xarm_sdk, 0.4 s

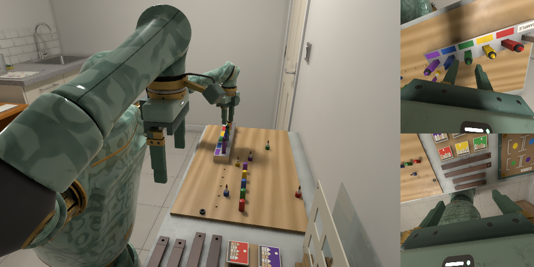R 377 -164 341, 0 0 -100, 0 -100 0, 110. L 423 502 144, 1 0 -100, 50 87 0, 38. Base. Camera 512 -562 590, -18 88 -43, 98 19 -1
right.set_servo_cartesian([377.4, -164.1, 341.4, 180.0, 0.1, 0.0])
right.set_gripper_position(850)
left.set_servo_cartesian([423.4, 502.3, 144.3, 179.9, 0.7, 150.1])
left.set_gripper_position(296)
base.move(0.0, 0.0, 0.0)

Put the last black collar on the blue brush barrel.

right.set_servo_cartesian([377.5, -164.4, 341.3, 180.0, 0.1, 0.0])
left.set_servo_cartesian([418.4, 418.6, 171.7, 179.7, 0.8, 147.5])
base.move(0.0, 0.1, 0.0)
